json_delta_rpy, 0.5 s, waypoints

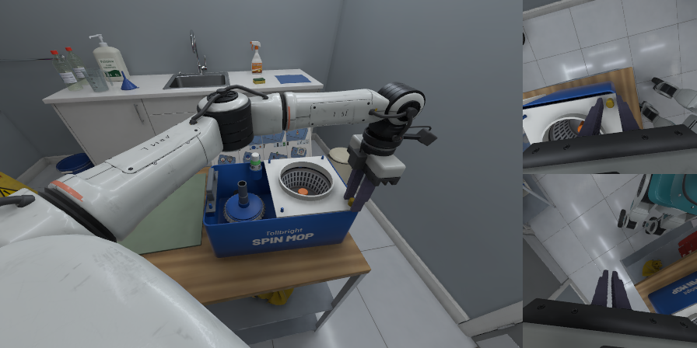R 361 -279 310, 0 2 -100, -7 100 2, 9. L 556 38 188, 1 -1 -100, -77 -63 0, 32. Base. Head 34 40. Camera 140 48 568, 63 43 -65, 56 -83 0

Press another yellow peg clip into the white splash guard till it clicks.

{"right": {"position": {"x": 0.0, "y": -0.1, "z": -0.1}}, "left": {"position": {"x": -3.9, "y": 7.3, "z": 26.6}, "rotation": {"roll": 0.4, "pitch": 0.4, "yaw": 0.5}}}
